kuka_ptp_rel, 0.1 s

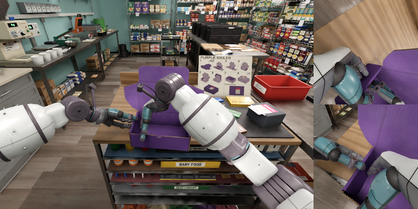R joints 81 20 -45 97 53 -93 57, 745 62 64, -35 34 -87, 94 12 -33, 118, tips 21 -14 152, 22 119 155, 6 131 154. L joints 91 54 -69 102 84 -45 116, 799 114 79, 12 -96 -26, -56 -28 78, 47, tips 21 -25 153, 30 -92 155, 5 -93 153. Torso joints 437. Base. Head 0 31. Camera 225 0 515, 85 0 -52, 0 -100 0

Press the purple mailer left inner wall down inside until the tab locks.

R: PTP_REL {A1 0.02, A2 -0.07, A3 -0.02, A4 -0.12, A5 -0.03, A6 0.05, A7 -0.04}
R: GRIP(117.3)
R: SET_index({index_x 0.7, index_y -1.3, index_z 0.5})
L: GRIP(46.4)
